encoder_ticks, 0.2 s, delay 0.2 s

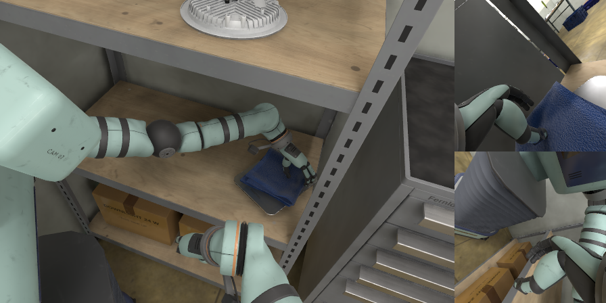R joints 102 60 -79 126 -91 57 101, 418 -21 154, 29 19 -94, -74 67 -9, 41, tips 12 13 104, 18 66 105, 3 66 106. L joints 81 18 7 33 79 -78 -50, 770 115 59, 16 -21 -96, -44 86 -26, 46, tips 13 -10 104, 18 -69 105, 4 -68 105. Torso joints 71. Camera 325 -264 752, 32 59 -74, 91 -42 6
3209,2731,1149,3482,1018,2693,3193,41,12,13,104,18,66,105,3,66,106,2966,2251,2133,2425,2947,1165,1483,46,13,-10,104,18,-69,105,4,-68,105,71

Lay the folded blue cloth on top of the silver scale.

3209,2731,1149,3482,1018,2693,3193,41,13,13,104,18,66,105,4,66,106,2897,2250,2090,2638,2882,1142,1637,46,13,-10,104,18,-69,105,4,-69,104,71
